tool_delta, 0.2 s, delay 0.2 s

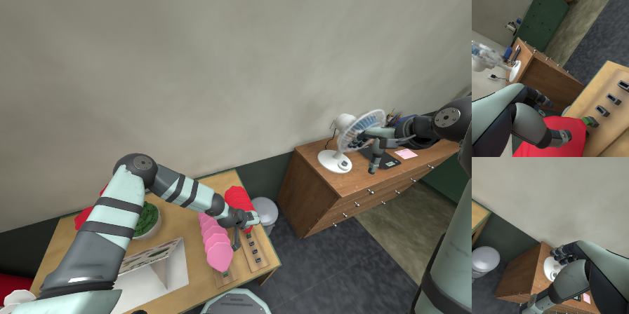R 345 305 306, 0 100 0, 3 0 100, 81, tips 13 -10 103, 18 89 104, 3 90 105, -11 90 102. L 59 674 261, -4 99 9, -94 -1 -35, 29, tips 13 -11 105, 12 -68 105, 6 -37 62, -8 -34 55. Base. Camera 826, 0 71 71, 100 0 0

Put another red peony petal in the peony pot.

R500500500 L501500514500500500494t500496500i500504500m499501499r500500500 B500500500
